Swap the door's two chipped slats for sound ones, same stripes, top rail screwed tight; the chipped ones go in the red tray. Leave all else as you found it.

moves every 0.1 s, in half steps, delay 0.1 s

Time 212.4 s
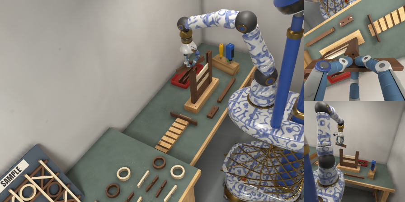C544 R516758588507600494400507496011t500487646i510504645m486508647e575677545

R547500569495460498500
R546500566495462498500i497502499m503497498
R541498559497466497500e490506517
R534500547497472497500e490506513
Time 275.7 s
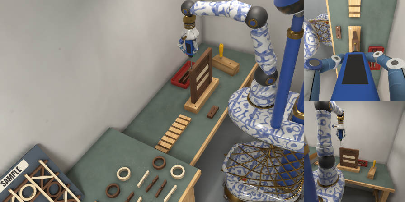C544 R516736586499600500456500590040t500472646i528515646m479512645e586674544

Rt501526488
R499510503t501526488
Rt501526488
R500510500t501526488
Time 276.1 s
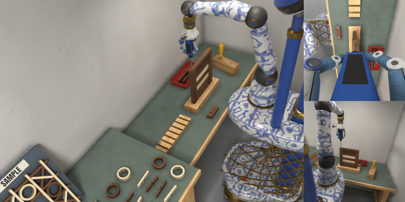C544 R516736586499600500456500590040t500472646i528515646m479512645e585674544

Rt501526488
Rt501526488
Rt501526488i470477482m521485487
R499510503t502526488m520484487
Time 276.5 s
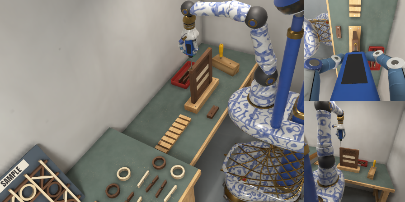C544 R516736586500600500455500590040t500472646i532512646m483515645e585674544

R498510501t502526488i467481482m518482488
Rt502526487i464483481m515480488
Rt502526487i462485481m513478488
Rt502526488
Rt502526488m513477488
Rt502526488i462485482
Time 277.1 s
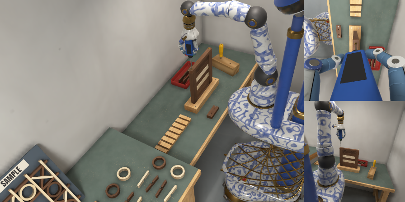C544 R516736586500600500455500589040t500473646i533511646m484515644e585674544

R498498501500498500500t502526488i462486481m513476487
R498500501500490500500t502526488m513475487
R498502501499480503500t502526488i460486480
R500500500498472501500t502526488i460484479
